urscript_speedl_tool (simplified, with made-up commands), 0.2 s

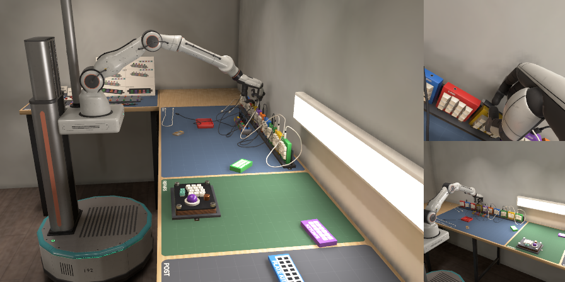R 248 551 2107, 16 98 8, 98 -17 11, 0, tips 25 53 155, 26 80 158, 9 64 89, -15 61 80, -32 59 72. Base. Camera 659, 0 35 94, 100 -1 0

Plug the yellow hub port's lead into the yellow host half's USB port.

speedl(in_tool([0.001, -0.003, 0.009, 0.48, -0.01, 0.03]), a=5)
rq_move(255)
set_thumb([-0.007, -0.025, 0.015])
set_index([-0.007, 0.025, 0.020])
set_middle([0.000, 0.000, 0.000])
set_ring([0.000, 0.000, 0.000])
set_little([0.000, 0.000, 0.000])
set_base([0.000, 0.000, 0.00])
